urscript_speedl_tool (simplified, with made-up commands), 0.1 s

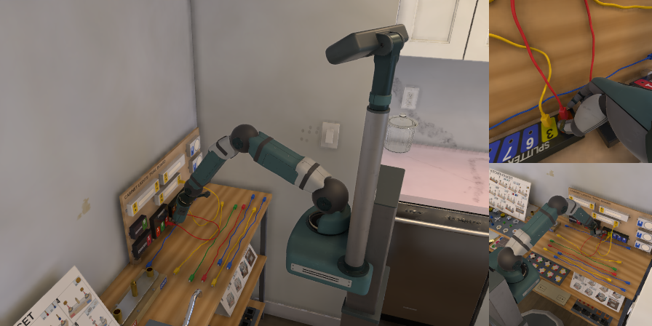R -297 1038 1506, -40 46 79, -24 78 -58, 18, tips 15 25 125, 15 72 125, 6 44 73. Camera 1940, 0 47 89, 100 0 0

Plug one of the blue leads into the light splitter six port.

speedl(in_tool([0.017, -0.004, -0.096, -0.06, 0.05, 0.12]), a=5)
rq_move(212)
set_thumb([0.000, 0.000, 0.000])
set_index([0.000, 0.000, 0.000])
set_middle([0.000, 0.000, 0.000])
